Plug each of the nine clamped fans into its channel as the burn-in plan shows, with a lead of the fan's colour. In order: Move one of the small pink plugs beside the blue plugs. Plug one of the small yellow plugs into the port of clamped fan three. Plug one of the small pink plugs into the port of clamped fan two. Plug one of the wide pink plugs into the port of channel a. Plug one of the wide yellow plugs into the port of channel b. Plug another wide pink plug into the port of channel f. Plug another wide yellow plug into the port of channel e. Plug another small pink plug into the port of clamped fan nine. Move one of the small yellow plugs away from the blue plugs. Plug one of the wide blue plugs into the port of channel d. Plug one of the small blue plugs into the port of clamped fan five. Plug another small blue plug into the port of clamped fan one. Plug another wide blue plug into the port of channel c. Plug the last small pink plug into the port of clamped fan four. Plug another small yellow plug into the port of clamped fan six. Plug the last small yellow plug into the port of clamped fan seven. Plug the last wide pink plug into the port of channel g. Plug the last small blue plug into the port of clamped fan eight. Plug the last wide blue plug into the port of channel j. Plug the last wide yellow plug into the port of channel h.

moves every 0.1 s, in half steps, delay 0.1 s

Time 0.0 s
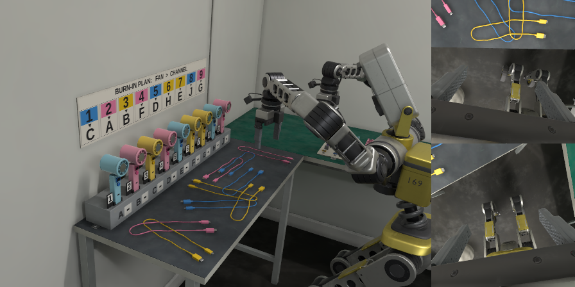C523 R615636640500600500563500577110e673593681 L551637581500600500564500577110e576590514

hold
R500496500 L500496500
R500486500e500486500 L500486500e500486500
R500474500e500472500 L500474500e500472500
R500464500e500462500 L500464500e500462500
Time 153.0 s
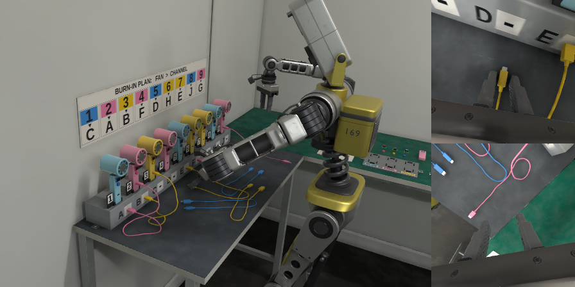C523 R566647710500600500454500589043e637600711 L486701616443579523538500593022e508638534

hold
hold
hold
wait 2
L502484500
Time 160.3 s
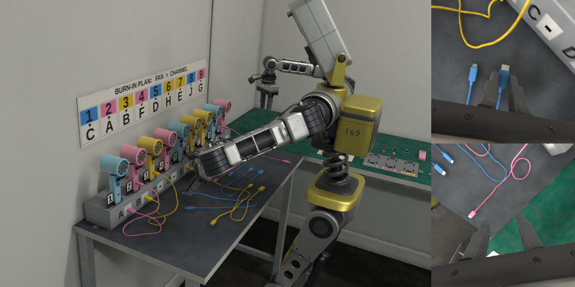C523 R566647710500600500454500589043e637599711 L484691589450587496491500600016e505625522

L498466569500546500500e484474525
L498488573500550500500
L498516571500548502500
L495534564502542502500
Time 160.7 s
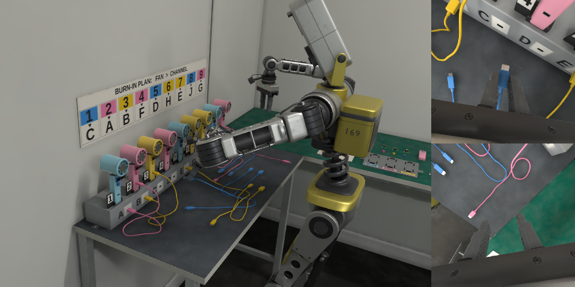C523 R566648710500600500454500589043e637600711 L484685602451587511522500598016e502622526

L484538551502530500500
L474532539500518500500
L468524528500508500500
L471516519
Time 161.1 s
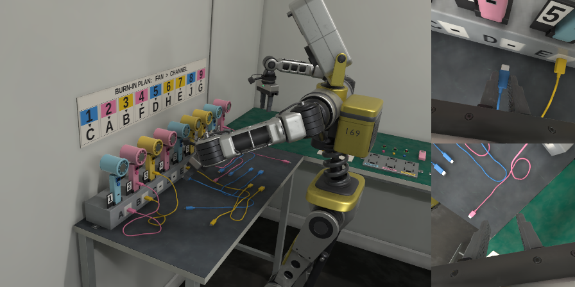C523 R566647710500600500454500589043e637600711 L479693615455587523545500589016e502625534

L483506509
L494502501
hold
hold
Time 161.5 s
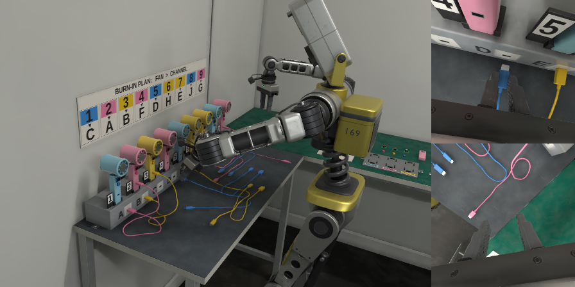C523 R566647710500600500454500589043e637600711 L476694617455586523545500589016e502626535

L494498503500502502500
L491496506
L489498506
L489500506
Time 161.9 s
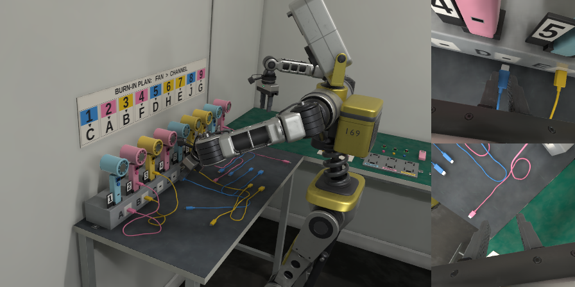C523 R566648710500600500454500589043e637600711 L475694617455586524546500589016e502625535

L489504504
L489504504
L489502506
L489500506e497494509
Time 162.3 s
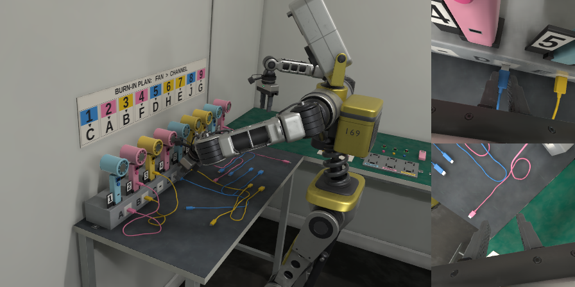C523 R566648710500600500454500589043e637600711 L473694618455586524546500589016e502626536

L487500506e497492509
L481498509
L479498510
L479500510503500504500
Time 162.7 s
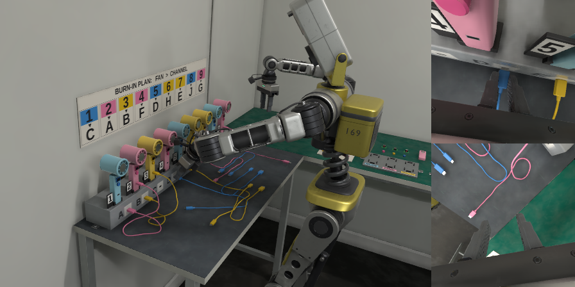C523 R566647710500600500454500589043e637599711 L472694619456587523546500589016e502624538

hold
hold
L490498504
L496500501
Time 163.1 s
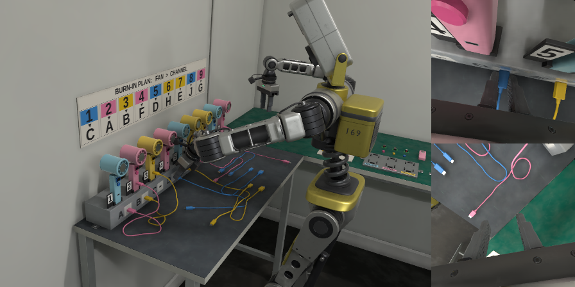C523 R566647710500600500454500589043e637599711 L471694619456587523546500589016e502625538

L500500500
L504500499
hold
hold
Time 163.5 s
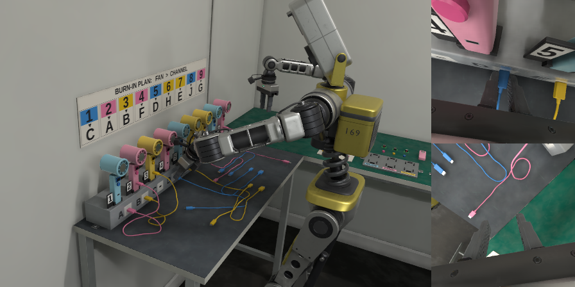C523 R566648710500600500454500589043e637599711 L471694619454586524546500589016e502625538

hold
L504500497500500500513
hold
hold
L500500500
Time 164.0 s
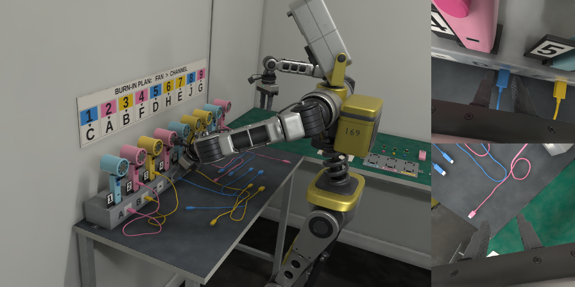C523 R566647710500600500454500589043e637599711 L471694619454586524546500589029e502625537

L502494500
L508482497
L516468487500498500500
L526456475500494500500
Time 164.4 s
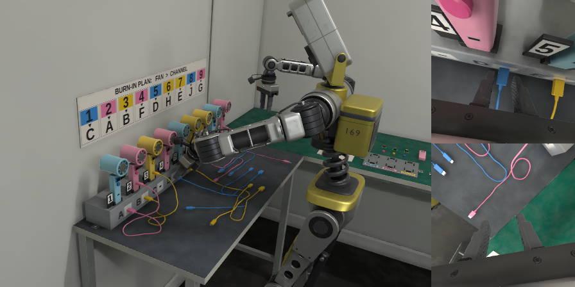C523 R566648710500600500454500589043e637599711 L472692619454586524546500589029e502624536

L529454458500486500513
L526460441500474498500e499482460
L527472422499464496500e502484455
L532484405497456496500e507490448
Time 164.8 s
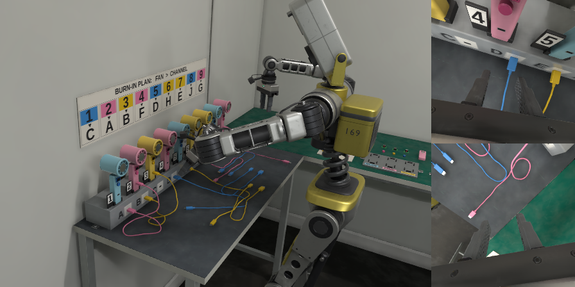C523 R566648710500600500454500589043e637600711 L479682607452586517533499595042e502620526

L533498397499452496500
L533516399499452496500
L530530412499458496500
L524536429499466496500
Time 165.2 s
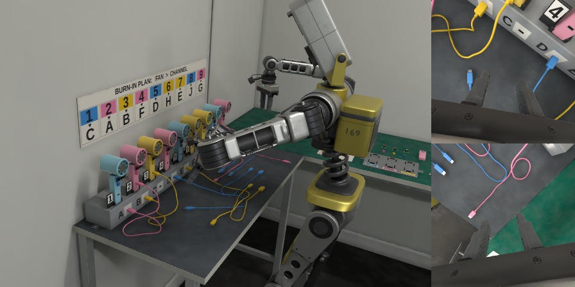C523 R566647710500600500454500589043e637600711 L486683586451587500498499600042e505621514

L518534448500476498500
L510526466498484498500
L507516481498490498500
L503506491500496500500
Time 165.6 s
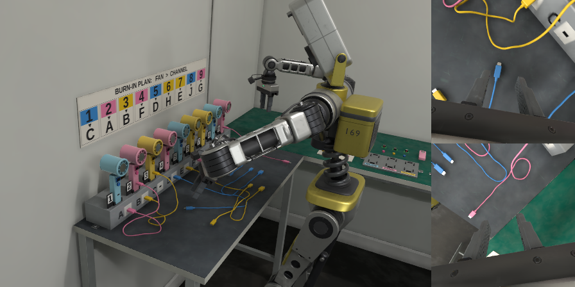C523 R566647710500600500454500589043e637600711 L489689575453588491482500598042e508623511

L500502498
hold
hold
L496512501497502507480
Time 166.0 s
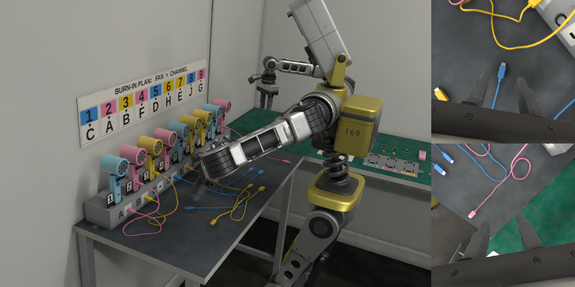C523 R566648710500600500454500589043e637600711 L489690575453588491481500598042e508623510

L492528499496502515500
L489538498495502521500e501520516
L489540498495504521500
L492538499498504514500
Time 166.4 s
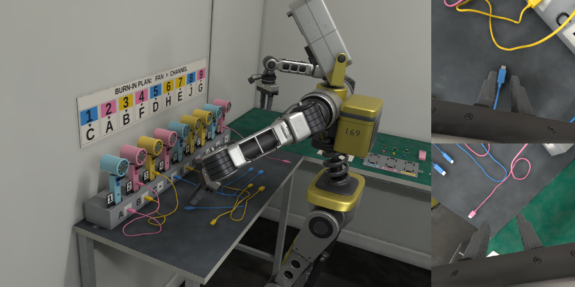C523 R566647710500600500454500589043e637599711 L487697574442580489483501599022e508628514

L494530499
L498516498
hold
hold
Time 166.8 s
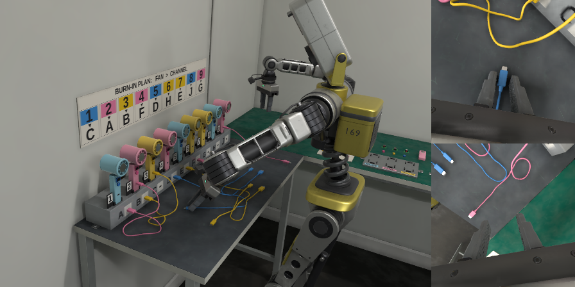C523 R566647710500600500454500589043e637599711 L486701574439579490484500599022e509630514

L500502500500500498478
hold
L500502502500500500500
L500502502
hold
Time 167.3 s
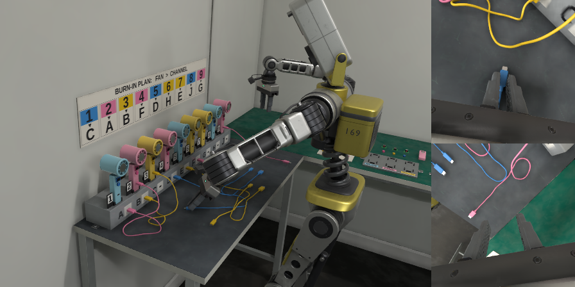C523 R566648710500600500454500589043e637599711 L486701574439579489483501599011e509630515

hold
L502486502
L505466503
L504452513498504500500
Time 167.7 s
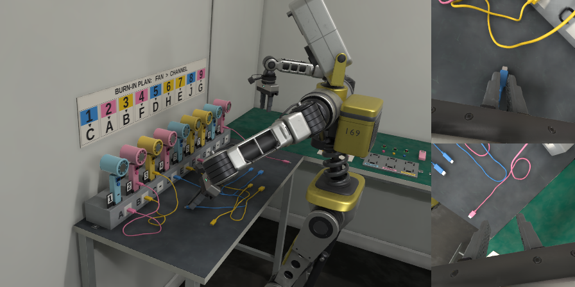C523 R566648710500600500454500589043e637599711 L487698575439579490484500599011e509629514

L505448532498510500500
L504448556500520500500e481480530
L501450579500528500500
L503458599500534500500
